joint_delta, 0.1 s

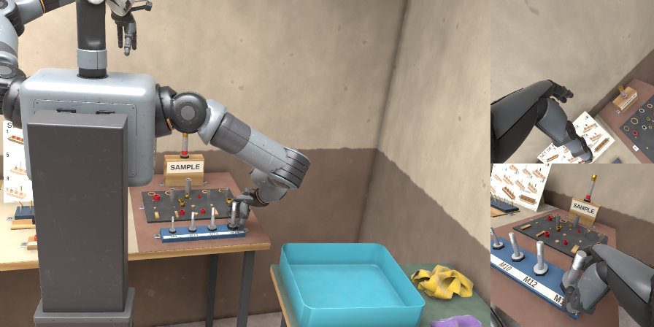R joints -14 65 -15 95 104 -36 -30, 411 -401 32, -10 38 -92, 96 27 0, 18, tips 17 22 108, 26 69 109, 6 45 66, -13 41 58. L joints 108 43 -68 72 -101 87 -128, 610 -21 575, 0 0 -100, -100 0 0, 96, tips 17 13 122, 29 -106 123, 6 -107 125, -18 -107 121. Torso joints 844. Camera -1084 -203 875, 92 -13 -38, -11 -99 9

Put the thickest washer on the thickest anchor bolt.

R512481490478494499486485t500503499i500496498m500500500r500500500 L500500500501500500500500
